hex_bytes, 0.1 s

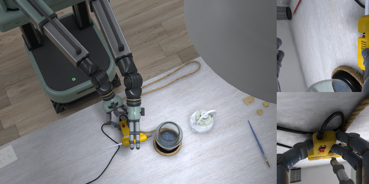R -82 1625 632, 37 76 -53, 88 -11 46, 30, tips 0 -23 145, 12 28 146, -12 21 146. L -28 1542 532, 2 63 -78, -1 78 63, 126, tips 0 75 145, 12 -74 147, -12 -74 147. Camera 1647, -1 90 44, 100 1 0

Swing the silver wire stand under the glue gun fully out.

800800800800800800E5F800800800800800800800800800800800800800800800000800800800800800800800800800
